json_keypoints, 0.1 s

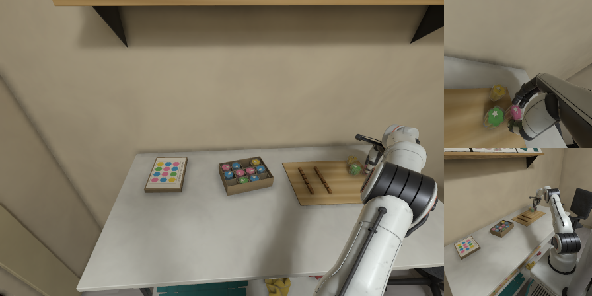R 695 -583 60, 4 -4 -100, 73 -68 6, 38, tips 21 36 176, 34 94 178, 9 96 178, -14 58 91, -30 56 83. Base. Camera 29 150 699, 80 -4 -60, -5 -100 0
{"arm": {"points": [690.2, -577.5, 179.8, 673.8, -563.1, 58.3, 716.1, -602.4, 61.7], "thumb": [21.4, 36.2, 176.4], "index": [33.7, 94.2, 178.0], "middle": [8.6, 96.5, 177.8], "ring": [-13.8, 57.7, 91.2], "little": [-30.4, 55.8, 82.7]}, "base": [0.0, 0.0, 0.000]}

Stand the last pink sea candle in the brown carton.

{"arm": {"points": [690.2, -577.4, 186.3, 679.3, -568.2, 65.2, 710.7, -597.3, 67.7], "thumb": [21.9, 42.6, 175.5], "index": [33.3, 90.7, 177.3], "middle": [8.6, 93.7, 177.0], "ring": [-13.8, 57.6, 87.4], "little": [-29.3, 56.6, 78.8]}, "base": [-0.2, -0.2, 0.000]}
